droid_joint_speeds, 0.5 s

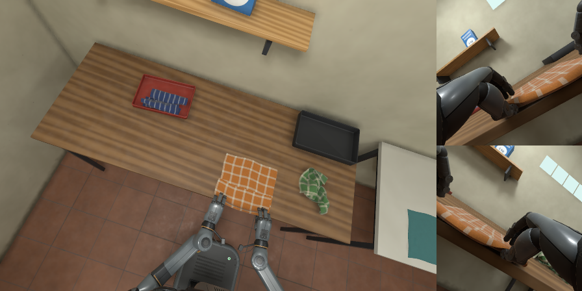R joints -17 33 -45 110 -86 -42 109, 447 -88 32, 72 7 -69, 69 -1 72, 18, tips 17 27 124, 25 61 125, 6 61 125, -13 40 66. L joints -24 28 -34 111 -95 -29 114, 452 113 34, 72 -10 -69, -69 0 -72, 22, tips 17 -25 124, 25 -63 125, 6 -64 125, -13 -40 66. Torso joints 705. Base. Camera 309 220 1146, 35 -1 -94, 28 -95 11

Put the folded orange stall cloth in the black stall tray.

[-0.01, 0.01, -0.01, -0.01, -0.01, 0.00, 0.02, 1.00, 0.000, 0.013, -0.001, -0.002, -0.018, -0.001, 0.000, -0.017, -0.001, 0.000, 0.000, 0.000, -0.01, 0.02, -0.01, -0.01, -0.02, -0.01, 0.04, 0.96, 0.000, -0.015, 0.000, -0.003, 0.016, 0.001, 0.000, 0.015, 0.000, 0.000, 0.000, 0.000, 0.000, 0.000, 0.000, 0.000]
